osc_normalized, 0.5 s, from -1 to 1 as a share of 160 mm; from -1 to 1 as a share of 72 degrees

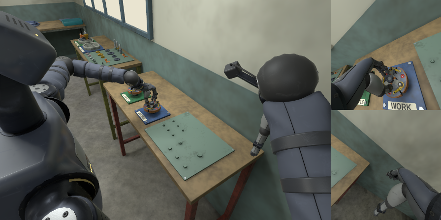R 506 -274 356, 0 0 -100, 100 0 0, 96, tips 15 -12 123, 21 106 124, 4 106 125, -13 107 122, -28 104 102. L 549 390 86, 6 2 -100, -94 -35 -6, 32, tips 14 -23 125, 24 -70 125, 6 -70 125, -10 -41 66, -21 -39 59. Base. Camera 131 -389 672, 45 67 -60, 83 -56 0

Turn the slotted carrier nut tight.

[0.003, 0.001, -0.001, 0.000, 0.000, 0.000, -1.00, 0.000, 0.000, 0.000, 0.000, 0.000, 0.000, 0.000, 0.000, 0.000, 0.000, 0.000, 0.000, 0.000, 0.000, 0.000, -0.001, -0.006, 0.011, 0.000, 0.000, 0.000, 0.34, 0.000, 0.000, 0.000, 0.000, 0.000, 0.000, 0.000, 0.000, 0.000, 0.000, 0.000, 0.000, 0.000, 0.000, 0.000, 0.000, 0.000, -0.001]
